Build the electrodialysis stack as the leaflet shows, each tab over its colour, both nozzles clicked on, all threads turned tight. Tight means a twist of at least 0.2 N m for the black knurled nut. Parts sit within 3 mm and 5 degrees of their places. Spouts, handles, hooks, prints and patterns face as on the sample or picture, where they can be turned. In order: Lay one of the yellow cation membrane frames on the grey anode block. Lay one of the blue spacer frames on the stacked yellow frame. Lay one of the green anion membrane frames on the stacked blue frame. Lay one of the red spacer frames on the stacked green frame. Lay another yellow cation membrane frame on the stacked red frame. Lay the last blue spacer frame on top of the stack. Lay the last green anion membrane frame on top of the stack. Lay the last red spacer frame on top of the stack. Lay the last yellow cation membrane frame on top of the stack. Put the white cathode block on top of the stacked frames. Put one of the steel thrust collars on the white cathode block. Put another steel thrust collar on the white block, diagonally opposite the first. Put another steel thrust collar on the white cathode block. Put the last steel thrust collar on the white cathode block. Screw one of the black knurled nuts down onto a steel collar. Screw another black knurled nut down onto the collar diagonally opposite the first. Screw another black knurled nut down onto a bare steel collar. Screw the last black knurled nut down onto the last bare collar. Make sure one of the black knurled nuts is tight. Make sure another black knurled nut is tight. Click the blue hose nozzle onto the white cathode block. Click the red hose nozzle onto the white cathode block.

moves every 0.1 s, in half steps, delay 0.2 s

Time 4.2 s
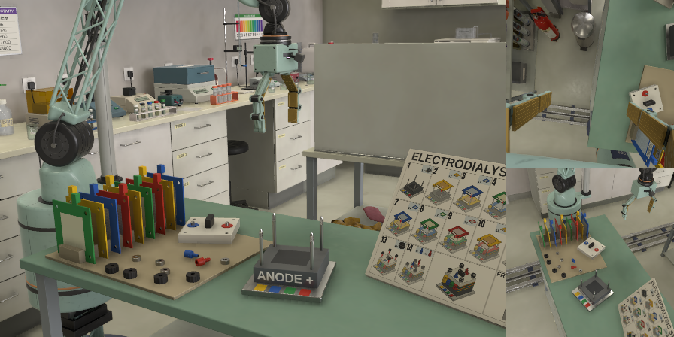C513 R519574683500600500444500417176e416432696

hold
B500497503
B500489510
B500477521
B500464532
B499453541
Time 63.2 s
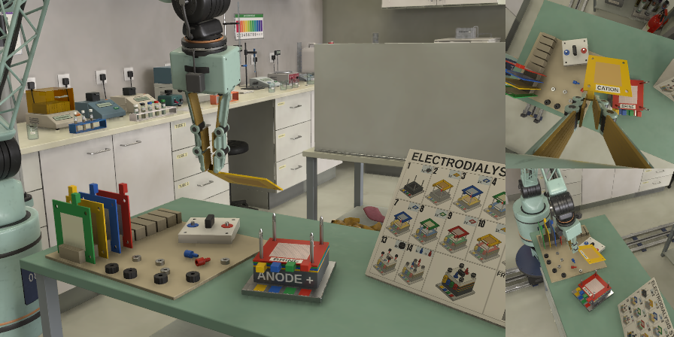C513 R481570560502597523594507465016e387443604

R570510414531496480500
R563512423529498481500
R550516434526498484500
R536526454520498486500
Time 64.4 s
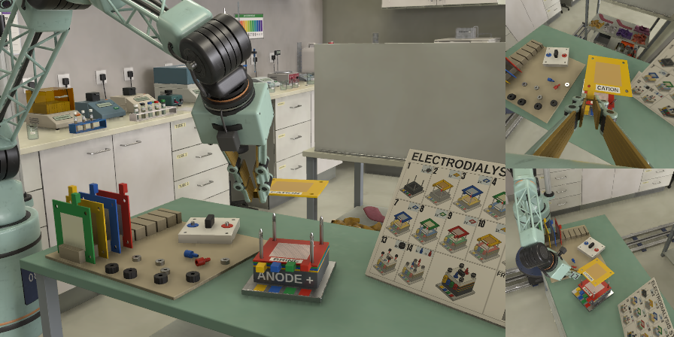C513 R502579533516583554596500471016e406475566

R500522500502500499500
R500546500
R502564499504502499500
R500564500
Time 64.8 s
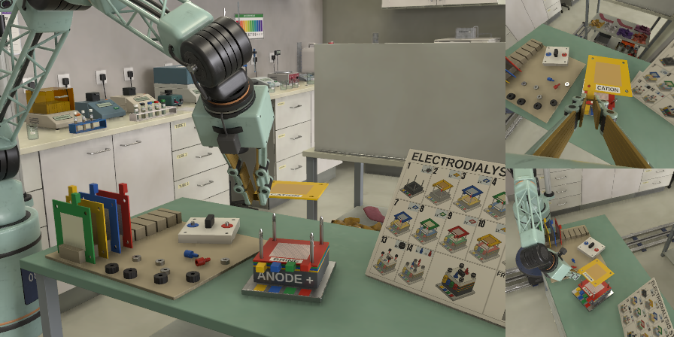C513 R502581533516583554596500472016e406475565

R500554500
R498544501500500500500
R498532501
R499530498
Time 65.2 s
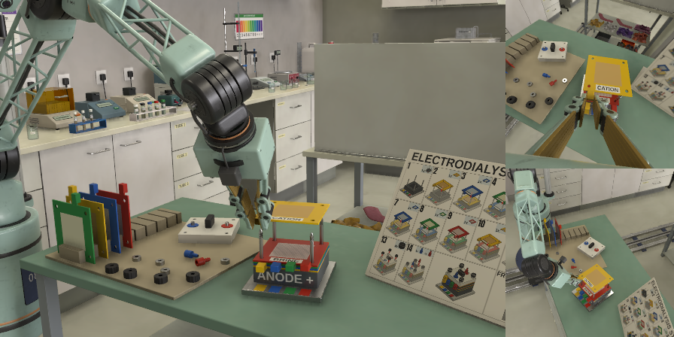C513 R502594534517581556596500471016e409480562

R500528500
R500532500
R500540500
R500550500
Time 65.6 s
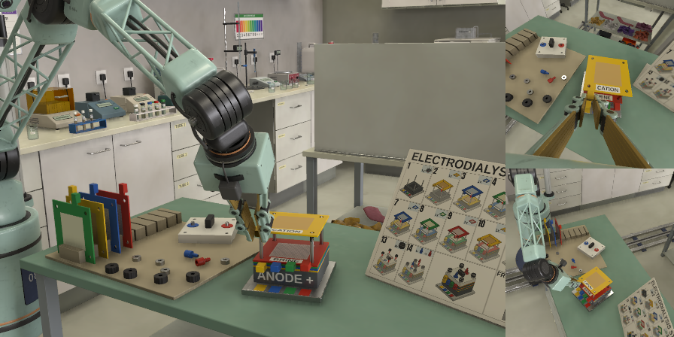C513 R502600534517581556596500471016e410482561

R500550500
R500546500
R500534500
R500524500
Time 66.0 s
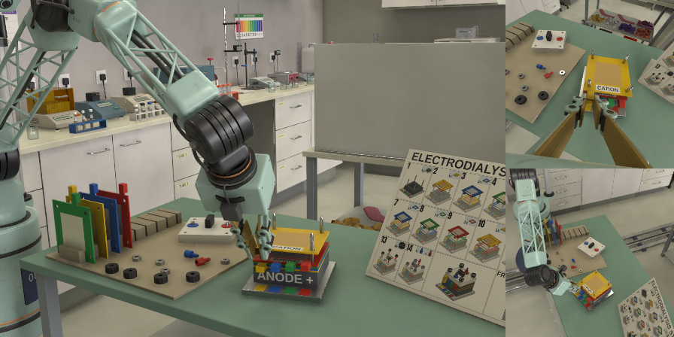C513 R502610533517581556596500471016e412486559

R499510498
hold
R500500500
hold
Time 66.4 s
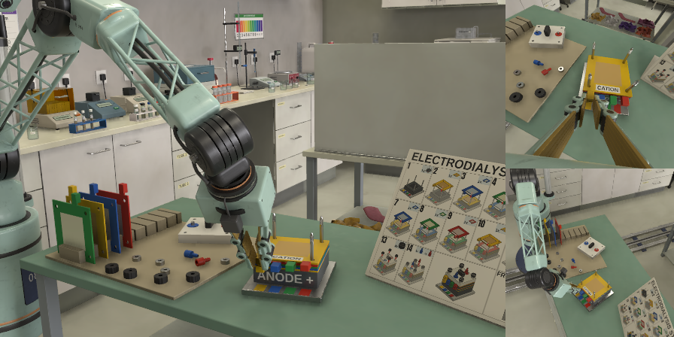C513 R502614533517581556596500471016e413488558

hold
hold
R500500500500500500510
R500500500500500500508
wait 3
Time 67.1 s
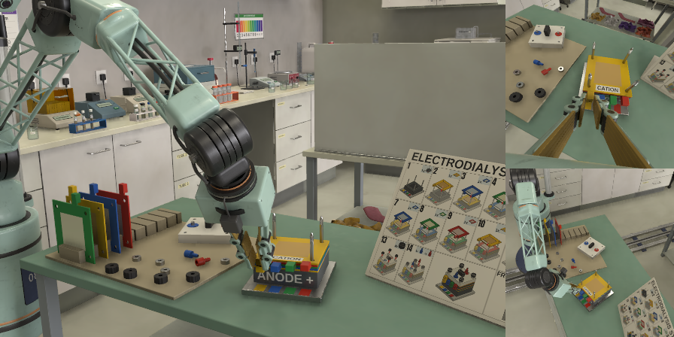C513 R502614533517581556596500471024e413488558

hold
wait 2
R496476491
R492450484499500503500
R480432486495502504500
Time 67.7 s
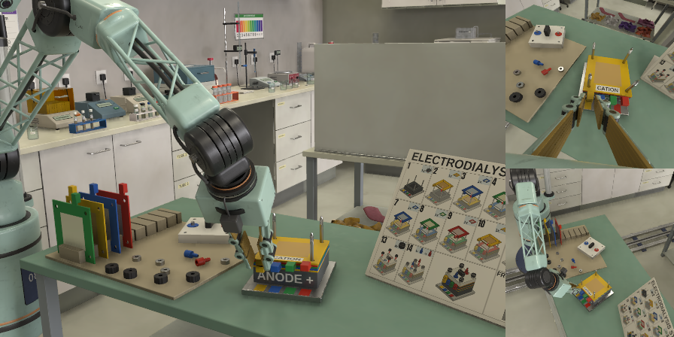C513 R502614533517581555596500471025e413488558

R468434501489502506500
R452446525480502510500
R439460549473504514500
R430470565470504516500
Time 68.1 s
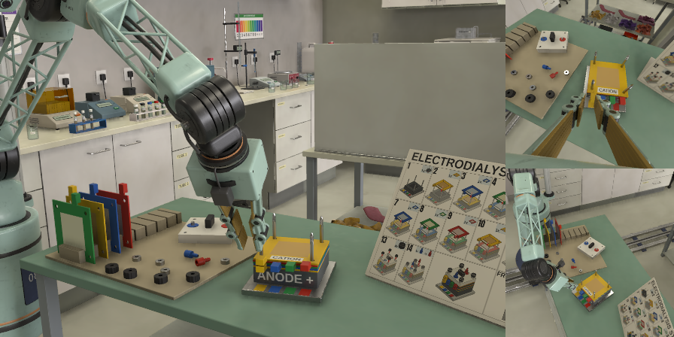C513 R497601532516584551595501469025e408481561

R427470566467504519500
R424470569465504522500
R424470576465506522507
R423474578465504522500
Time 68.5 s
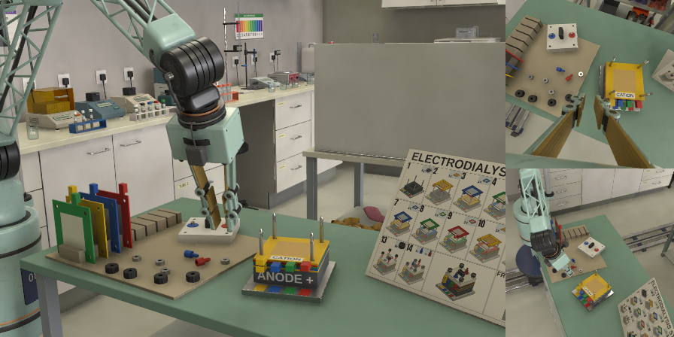C513 R483595544509594532594503465025e398459580

R424474582464504522500
R428478583464504524500
R427478585466506523500
R428480583466506523500
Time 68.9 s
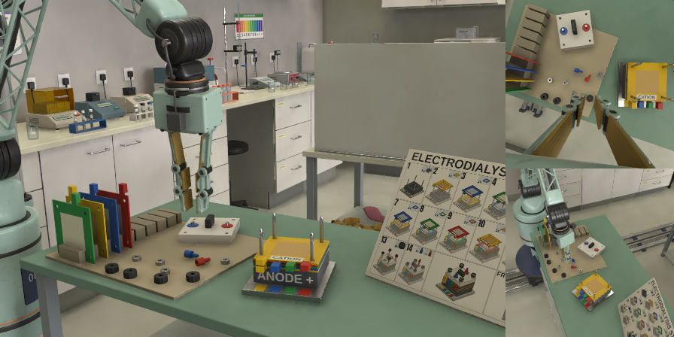C513 R467590560498600507591505460025e386443604

R427482583467506521500
R429480584467506521500
R427480583468506523500
R429482584468506523500
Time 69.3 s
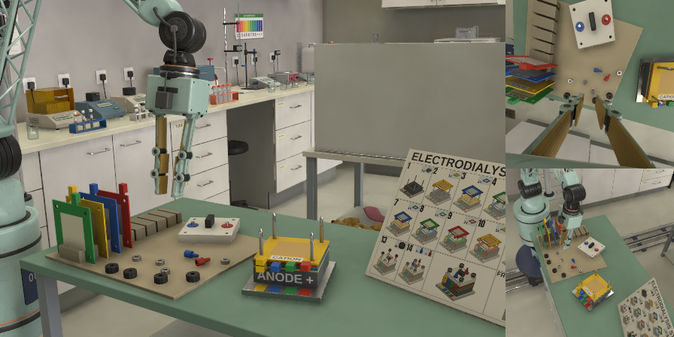C513 R452586577486598483589505454032e377433624

R430482582468506523500
R432482581470508522500
R432482581470508522500
R430482580470508522500
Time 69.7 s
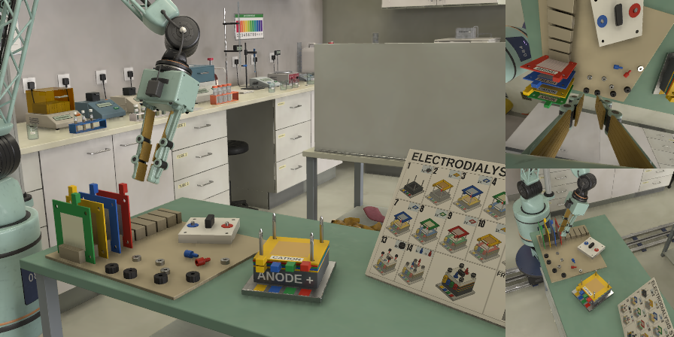C513 R437581593474588461586503450032e371430639

R428482583468508523500
R433482577468510523500
R444486566470510522500
R451494551475510520500
